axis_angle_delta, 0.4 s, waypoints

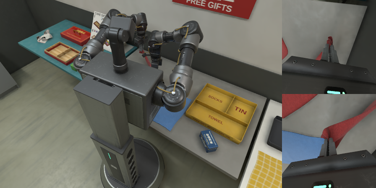R 460 19 108, 1 0 -100, 94 33 1, 4. L 671 251 108, 0 0 -100, 96 -27 0, 4. Base. Camera -448 -405 979, 57 35 -74, 49 -87 -4

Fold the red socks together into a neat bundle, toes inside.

right position: -2.3 -5.1 2.2; rotation: -0.08 0.18 -0.98 1.8; gripper: 0.5
left position: -1.6 -5.7 2.2; rotation: 0.00 0.01 -1.00 1.5; gripper: 0.7
base: 0.0 0.0 0.0
